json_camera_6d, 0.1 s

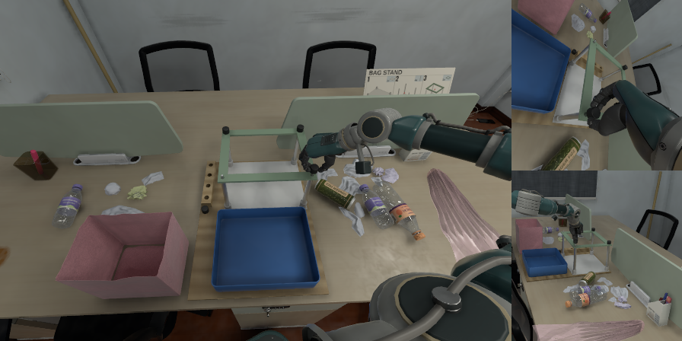R 176 -9 651, 6 51 86, -95 -23 20, 20, tips 15 28 125, 24 63 125, 7 63 126, -10 42 59, -21 40 54. Base. Head -24 49. Camera 1470, 0 -65 -76
{"arm": {"position": [0.176, -0.009, 0.651], "rotation": [-0.298, 0.827, -0.477, -0.953, -0.227, 0.202], "gripper": 0.020, "thumb": [0.015, 0.028, 0.125], "index": [0.024, 0.063, 0.125], "middle": [0.007, 0.063, 0.126], "ring": [-0.010, 0.042, 0.059], "little": [-0.021, 0.040, 0.054]}, "base": [0.000, 0.000, 0.000], "head": [-0.419, 0.854]}

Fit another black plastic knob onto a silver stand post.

{"arm": {"position": [0.176, -0.004, 0.657], "rotation": [-0.298, 0.828, -0.476, -0.953, -0.227, 0.202], "gripper": 0.005, "thumb": [0.015, 0.034, 0.123], "index": [0.023, 0.061, 0.125], "middle": [0.006, 0.060, 0.124], "ring": [-0.010, 0.042, 0.059], "little": [-0.021, 0.040, 0.054]}, "base": [0.000, 0.000, 0.000], "head": [-0.418, 0.854]}
